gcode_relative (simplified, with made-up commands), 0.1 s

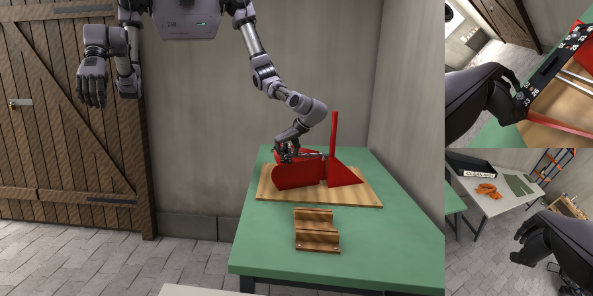R 475 -291 395, 0 0 -100, 100 0 0, 27, tips 15 26 125, 22 68 126, 5 68 125, -13 68 121, -33 69 109. L 359 341 131, 0 1 -100, 62 79 1, 7, tips 15 -30 108, 22 -60 110, 5 -45 63, -12 -43 55, -28 -40 50. Base. Camera 1425 -64 516, -95 14 -29, 15 99 -3

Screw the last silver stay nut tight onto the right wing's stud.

T1 G91 G1 X0.0 Y0.0 Z0.0 A0.0 B0.0 C0.0 S27.4
T2 G91 G1 X0.5 Y0.6 Z-0.2 A-0.1 B0.1 C11.9 S11.0
T2 M100 (thumb) 0.1 1.8 0.0
T2 M100 (index) 0.0 -1.7 0.1
